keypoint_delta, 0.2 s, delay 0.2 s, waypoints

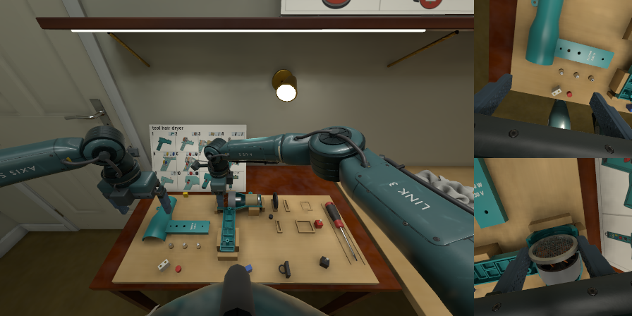R -58 482 386, 1 100 0, 1 0 100, 66. L -249 376 256, 1 100 1, 100 -1 0, 110. Base. Head 0 38. Camera 1291, 0 61 79, 100 0 0

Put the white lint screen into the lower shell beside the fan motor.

R501510499498500512498500492 L500501500501499500501500498 B500500500
